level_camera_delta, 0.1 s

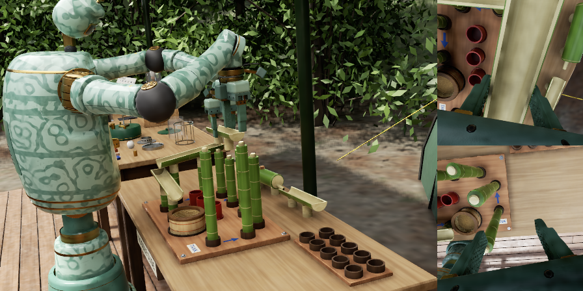R 21 287 1423, 0 100 1, 46 1 -89, 70. L -13 388 1807, 1 100 1, 94 -1 33, 53. Base. Camera 660, -2 23 97, 100 8 0

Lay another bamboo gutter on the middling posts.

R500500500500500500500 L497517499500500500490 B500500500
